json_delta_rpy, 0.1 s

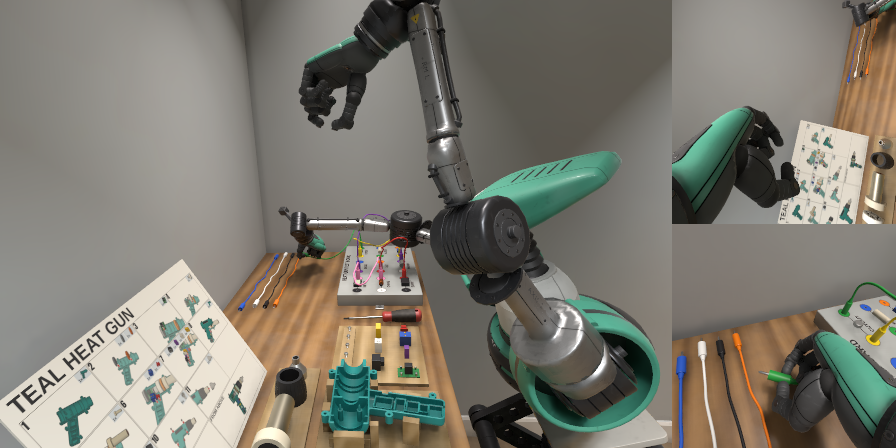R 655 -563 38, 37 -32 -87, -66 -75 -1, 1, tips 17 34 106, 19 57 108, 6 44 65, -10 42 59, -21 41 53. L 479 134 508, 34 20 -92, -72 68 -12, 13, tips 17 -27 107, 17 -66 107, 6 -44 75, -10 -40 66, -21 -39 59. Base. Camera 403 765 536, 10 -96 -27, -99 -9 -5

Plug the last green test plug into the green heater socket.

{"right": {"position": {"x": -3.3, "y": -0.6, "z": 16.3}, "rotation": {"roll": 1.3, "pitch": 1.5, "yaw": 3.5}, "grip": 0.00}}
